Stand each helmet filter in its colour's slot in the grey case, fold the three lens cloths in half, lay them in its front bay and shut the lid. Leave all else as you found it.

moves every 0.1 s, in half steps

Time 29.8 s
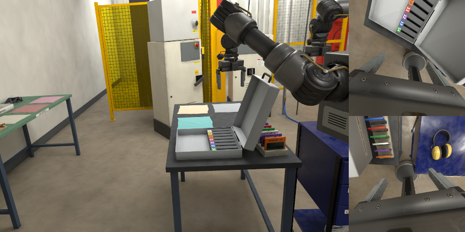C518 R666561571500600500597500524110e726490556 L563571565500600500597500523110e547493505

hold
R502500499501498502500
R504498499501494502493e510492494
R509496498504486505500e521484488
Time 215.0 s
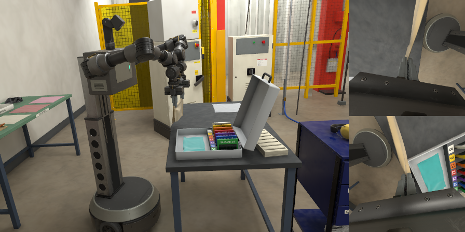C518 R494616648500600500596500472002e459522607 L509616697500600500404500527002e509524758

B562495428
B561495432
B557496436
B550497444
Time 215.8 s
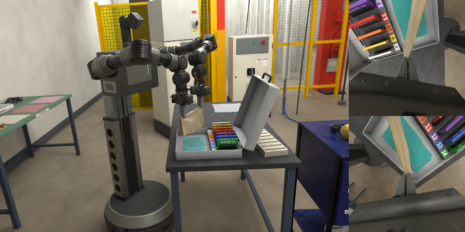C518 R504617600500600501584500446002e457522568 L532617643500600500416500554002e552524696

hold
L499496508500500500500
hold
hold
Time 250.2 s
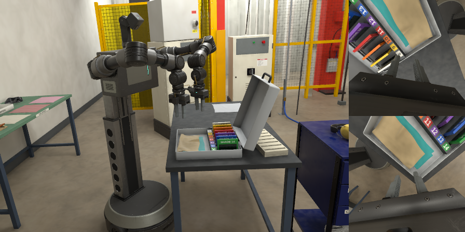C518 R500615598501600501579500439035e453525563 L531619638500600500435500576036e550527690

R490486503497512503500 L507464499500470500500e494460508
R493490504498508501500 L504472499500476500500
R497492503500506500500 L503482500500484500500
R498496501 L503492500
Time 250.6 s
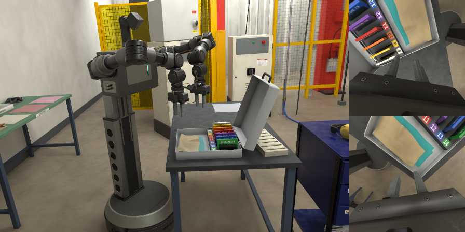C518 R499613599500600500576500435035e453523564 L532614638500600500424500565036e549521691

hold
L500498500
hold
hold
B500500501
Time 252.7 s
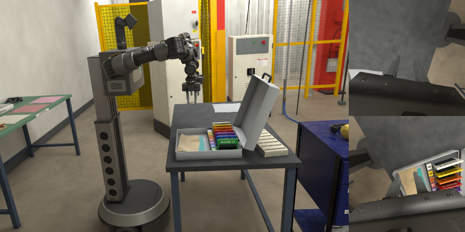C518 R520614664500600500599500486035e498523607 L528613715500600500401500515036e517521766

B486499580
R500498500 L500500500 B485498583
B484498585
B484498584
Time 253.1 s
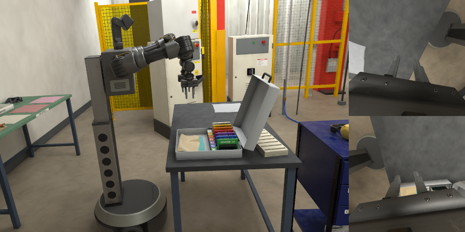C518 R518614695500600500599500511035e510523634 L512614747500600500401500490036e489521793

B484498584
R499500498 L499498498500498500500 B484498585
B485498584
B485498583
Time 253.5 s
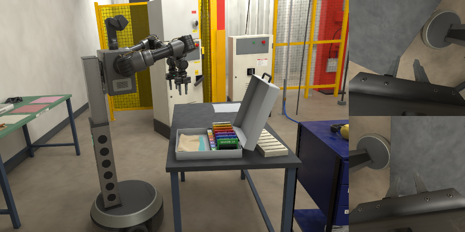C518 R507614725500600500593500536035e515523665 L488613773500600500407500464036e454521813

B485498582
B485498580
B486498578
B487498574
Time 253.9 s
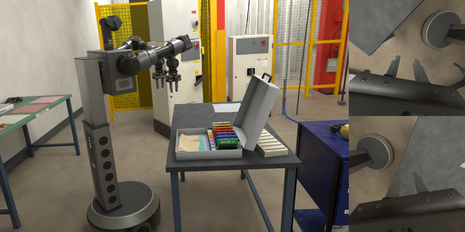C518 R489614751500600500582500558035e513523694 L460613793500600500418500442036e417521822

B487498571
B487498568
B488498565
B489498559
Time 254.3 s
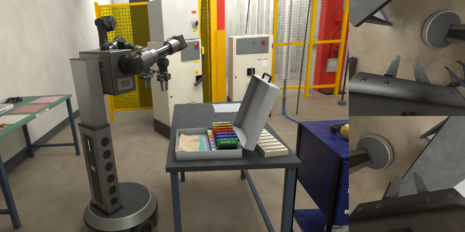C518 R471614768500600500568500573035e505523718 L433613803500600500432500427036e384521823

L502500499 B490498556
R503500497 B491498551
L503500497500502500500 B492498546
B493498540
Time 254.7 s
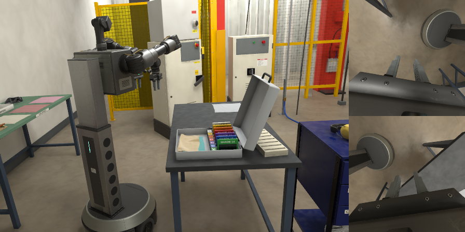C518 R455614778500600500557500582035e496523734 L413613807500600500443500418036e360521819

B494498536
B495498529
R502500499 B497498523
L503500500 B498498518
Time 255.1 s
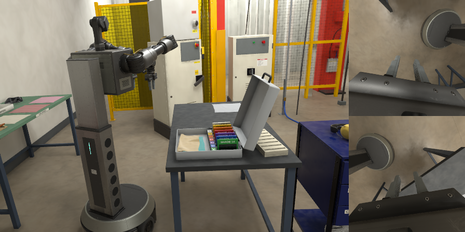C518 R447613781500600500550500586035e489523743 L402613807500600500449500414036e347521815

R504500499500502500500 B499498513
L503500500 B500498508
B504498500
B511498492
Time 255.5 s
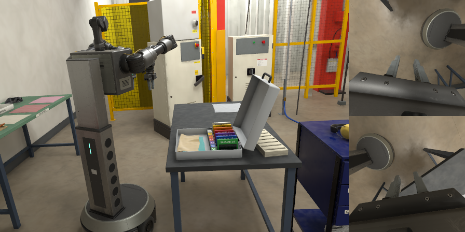C518 R446613782500600500551500586035e489523744 L402613808500600500450500414036e345521815

B520498484
B528498480
B536498476
L503502503 B543498468
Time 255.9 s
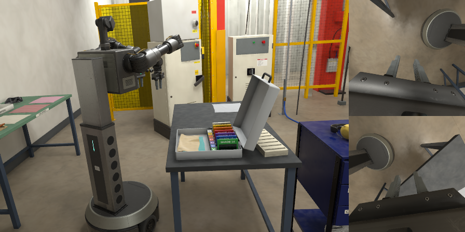C518 R463613785500600500559500581035e500523742 L422613815500600500441500419036e363521826

R500500500 B549498460
B555498452
R506502498 L507502499 B560497445
B564497438
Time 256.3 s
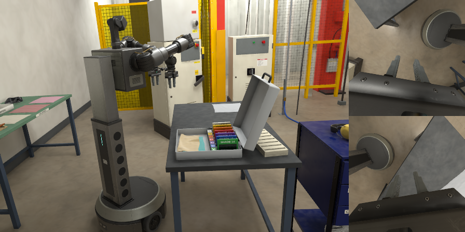C518 R493613787500600500572500569035e520523740 L457613825500600500428500431036e400521845

B566497436
L502500499 B568497434
B568497431
B567497430
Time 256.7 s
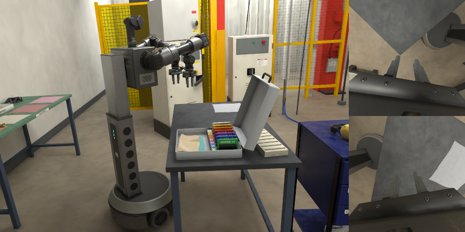C518 R524614786500600500584500555035e546523732 L496614829500600500416500445036e450521860

B566497430
B564497431
B560497436
B556497439
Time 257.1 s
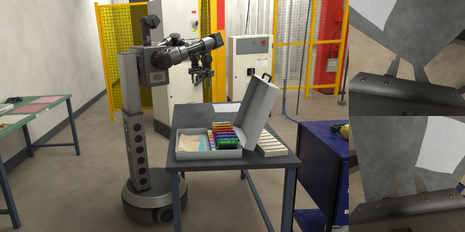C518 R561614774500600500594500534035e567523719 L544614822499600500406499465036e499521864

B550498446
B544498453
B536499461
B529499469
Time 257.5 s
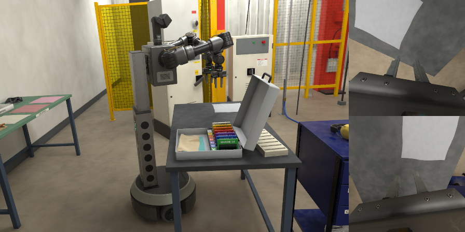C518 R581614763500600500598500522035e580523707 L570614813499600500402499478036e534521860

R496498501 L494498502 B520500477
B512500486
R494498502
R494496502
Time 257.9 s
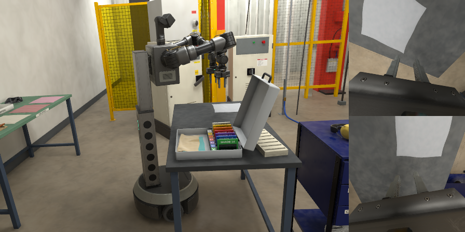C518 R585614761500600500598500519035e584523703 L576614812500600500402500481036e544521859

hold
hold
hold
hold
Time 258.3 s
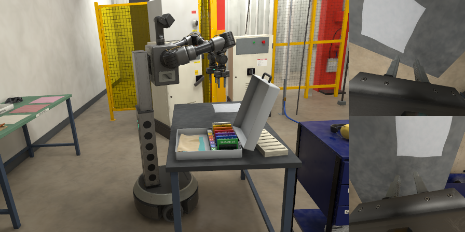C518 R585614760500600500598500518035e584523703 L576614811500600500402500482036e544521858

hold
hold
R503508503500502500500 L505508503500502500500
R510520505500504500500 L518520506500504500500
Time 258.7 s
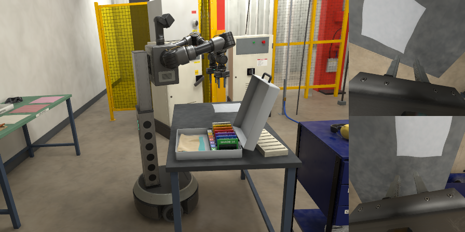C518 R585614761500600500598500517035e584523703 L576614811500600500402500483036e545522858

R522538510500508500500 L536538511500508500500
R530550517500512500500 L551552517500512500500
R532562520500516500500 L559562520500516500500
R535566520500516500500 L563566522499516498500
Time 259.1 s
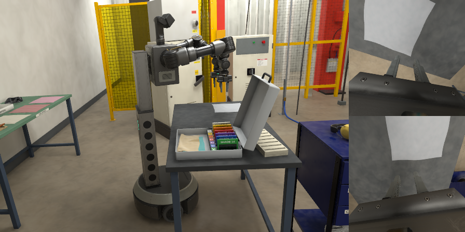C518 R591625764499600500600501509035e585531707 L587625815499600500400499491036e548529855

R537570521499516498500 L566568522500516497500
R538570520500516497500 L566570522500516497500
R535570520502516499500 L566570522502516499500
R534568518502516499500 L561570522502516499500
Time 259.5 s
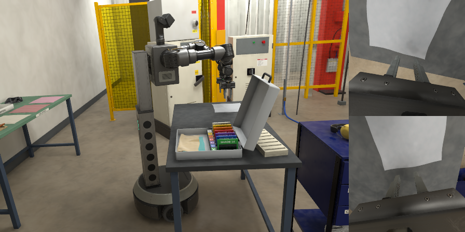C518 R599639768500600500600500497035e585542714 L600639819499600500400499502036e552540848

R527570516500512500500e493548538 L550570515500514497500
R520568512499508498500 L536570511499510498500
R510568505 L519570507
R503566503502502499500 L510568502
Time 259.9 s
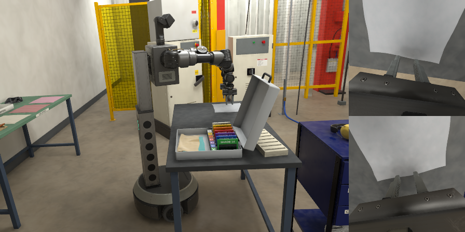C518 R602653770500600499600500492035e583552721 L606653822499600499400499508036e554552839

R500560500 L503560500
R500550500 L500550497e497548484
R500536500 L500536500e492540491
R498526501 L498526501e496530493
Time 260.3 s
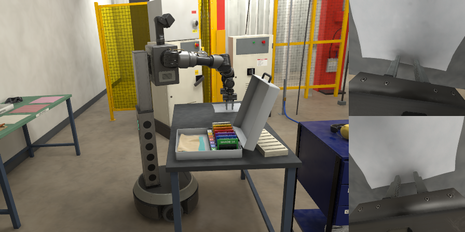C518 R602663770500600500600500492035e581560723 L606663822500600499400500508036e554562836

R500518500 L500518500
R500514500 L499514498
R502510499 L502510499
R499508498 L500508500
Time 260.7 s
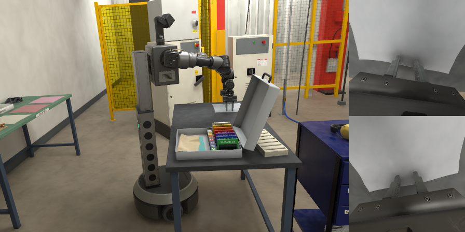C518 R602665770500600500600500492035e581563723 L606665822500600500400500508036e554565835

hold
hold
R500504500500500500496 L500504500500500500494
hold
hold
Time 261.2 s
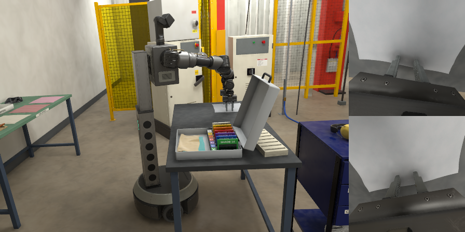C518 R602665770500600500600500492034e581563723 L606665822500600500400500508030e554565835

hold
R500504500500500500495 L500506500500500500496
hold
hold
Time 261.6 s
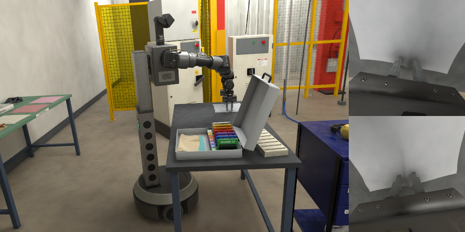C518 R602665770500600500600500492026e581563723 L606665822500600500400500508027e554565835

hold
R502504499500500500496 L500504500500500500495
hold
hold
hold
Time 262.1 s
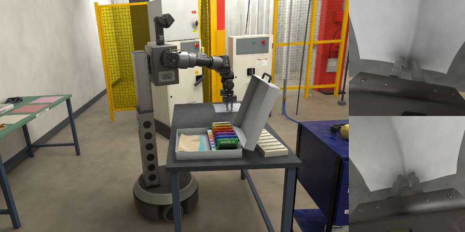C518 R602665770500600500600500492023e581563723 L606665822501600500400501508022e554565835

R502504499500500500495 L500504500498500501496
hold
hold
hold
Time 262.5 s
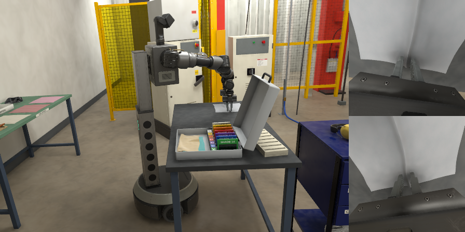C518 R602665770500600500600500492018e581563723 L606665822500600500400500508019e554565835

R502504499500500500496 L500504500500500500496
hold
hold
hold
R502504499498500501495 L500504500500500500495
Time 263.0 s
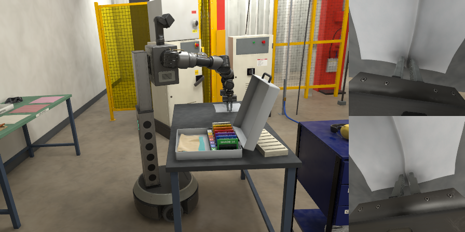C518 R602665770500600501600500492015e581563723 L606665822500600500400500508015e554565835

hold
hold
hold
R502504499500500500497 L500504500500500500497
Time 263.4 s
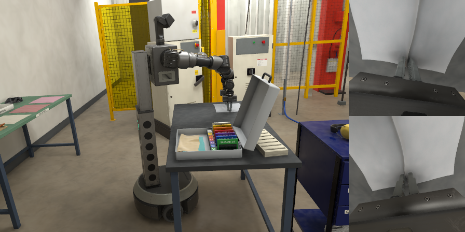C518 R602665770500600500600500492005e581563723 L606665822500600500400500508006e554565835

R502504499500500500506 L500504500500500500506
hold
hold
R500504500500500500495 L500504500498500501495
hold
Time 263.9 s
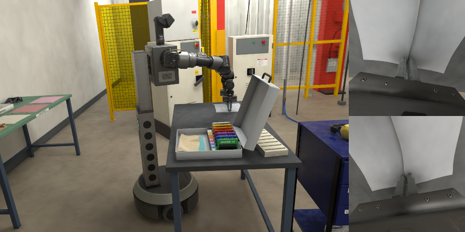C518 R602665770500600500600500492002e581563723 L606665822500600500400500508003e554565835

hold
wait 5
R500500500 L500500500
R500494500 L500494500
R500486500 L500486500
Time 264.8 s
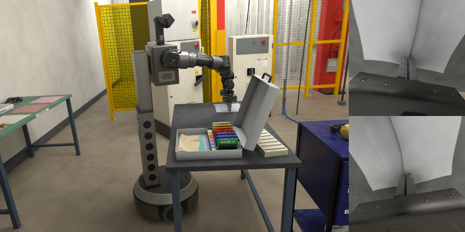C518 R602665770500600500600500492002e581562723 L606665822500600500400500508002e554565835

R499476498 L500476500
R499468498 L500468500
R499462498 L500462500
R500456500 L498458501
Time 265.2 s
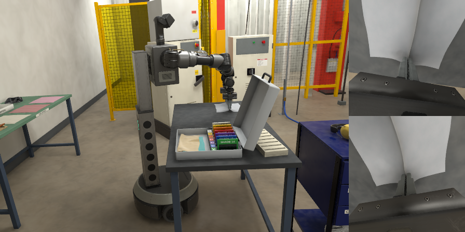C518 R602659770500600500600500492002e582558721 L606659821500600500400500508002e554560838

R498454501 L500452500
R500450500 L500452500
R500452500e503460495 L500450500
R500450500 L497450500
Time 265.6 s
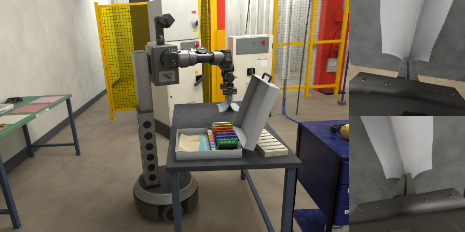C518 R602650770500600500600500492002e583551719 L606650822500600500400500508002e554553841

R500450500 L500450500
R499450498 L500452500
R500452500 L500452500
R500452500 L500450500
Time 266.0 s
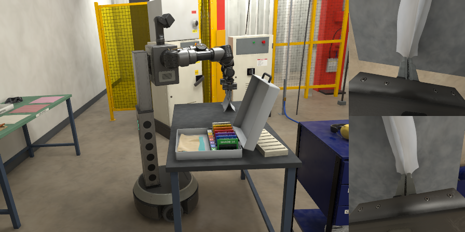C518 R602640770500600500600500492002e584544718 L607640821500600499400500508002e554546843

R500452500 L497452500
R497452500 L494452500500498500500
R494456500500498500500 L489456499501496502500
R489462496500492500500 L477460498500492500500
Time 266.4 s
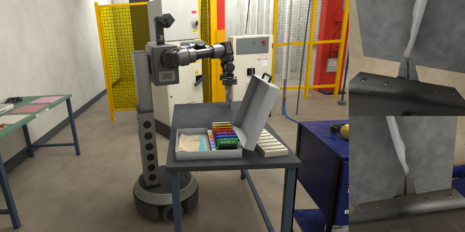C518 R602630770500600500600500493002e584538716 L605630821500600500400500507002e553539845

R485466495500488500500 L465466496500488500500
R479468494500484500500 L454468495500486500500e482470541
R478470495498482501500 L447472493500484500500e481464537
R476474494498482501500 L444474493500482500500e480462535
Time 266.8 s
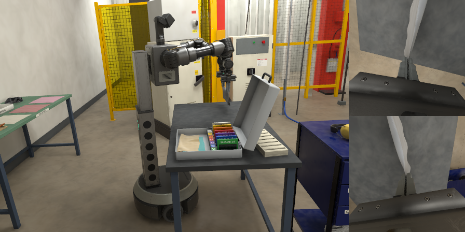C518 R598624769500600500600500503002e584533714 L597623820501600500400501498002e549533853

R476476494500482500500 L443476491500482503500e482472531
R476478494500482500500 L444478490500482503500e483480530
R476482494500480500500 L444480490498480501500e482478528
R476484494500480500500e496476493 L441484490500480500500e483472523
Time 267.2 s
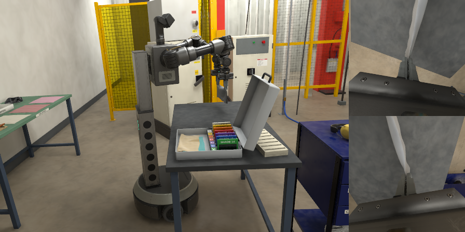C518 R594619768500600500599500516002e584528712 L586619818501600500401501484002e546528860

R475486495500482500500 L440486491500480500500e484476519
R476486497500482500500 L443488488498482501500
R479488497500482500500 L448490489500484503500
R483492499498486501500 L461492491500486503500
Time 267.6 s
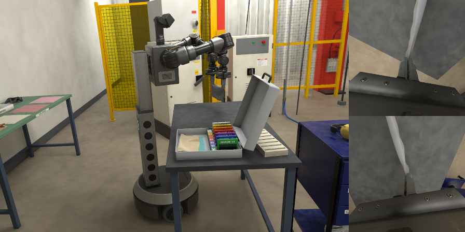C518 R589616767501600500596499528002e583525710 L574617816501600500404500472002e543525864

R489496499498492501500 L475494495500490500500
R494498500500496500500 L487498498
hold
hold
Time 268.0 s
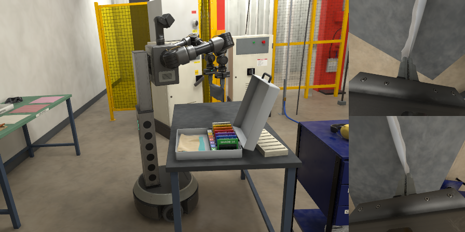C518 R587616767500600500595500532002e583524710 L571616816501600500405501468002e542524865

hold
hold
hold
hold
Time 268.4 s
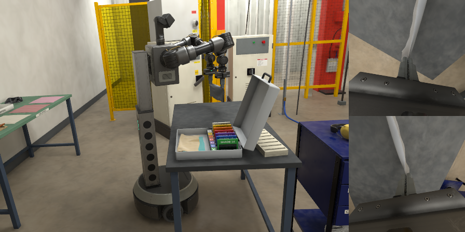C518 R587616767500600500595500532002e583524710 L571616816501600500405500468002e542524865

hold
hold
hold
hold
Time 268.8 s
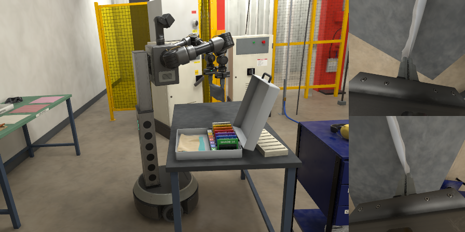C518 R587616767500600500595500532002e583524710 L571616816501600500405500468002e542524865

hold
hold
B497500503
B491500511
B482500523
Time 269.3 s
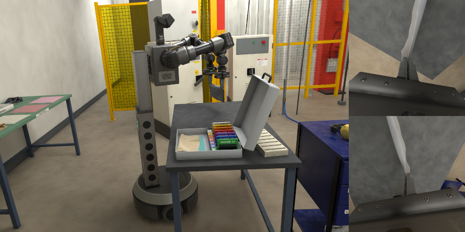C518 R586616768500600500594500533002e582524711 L569616816500600500406500467002e539524865

L494496502 B473499535
R491494502 L490496503 B465498545
B457498554
R494498502 L494498502 B450497560
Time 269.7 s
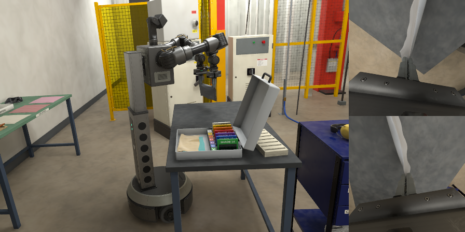C518 R569616780500600500590500544002e572524722 L546616826500600500410500456002e511524870

B445497567
R496498498 B441496571
B436495577
B434495580
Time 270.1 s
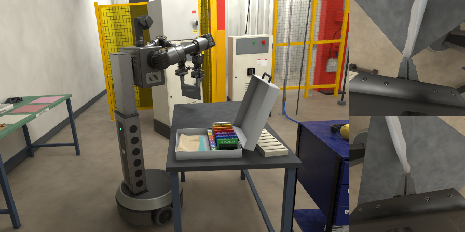C518 R537616794500600500578500562002e552524739 L505616834500600500422500438002e461524870

R497498500500498500500 L497498500500498500500 B433495580
B433495579
B434495579
B436495576
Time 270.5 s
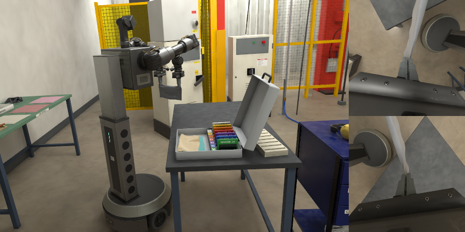C518 R497616801500600500560500580002e525524751 L456616832501600500440500420002e405524857

B441496570
R504500499 B444496564
L504500499 B450497558
B457497551
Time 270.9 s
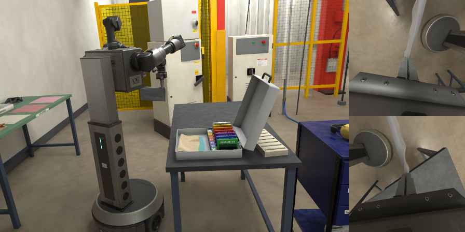C518 R464616799500600500543500590002e501524756 L418616821501600500457500410002e363524836

R504502499 L504500499 B465498541
B472498532
R506502500 B481499521
L505502503 B490499511
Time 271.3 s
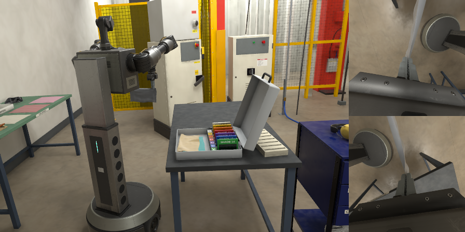C518 R447616795501600500534500594002e489524757 L399615813501600500466501406002e343524821

L507502502500502503500 B498499502
B501499496
B502499490
R500500500500502500500 B503499484
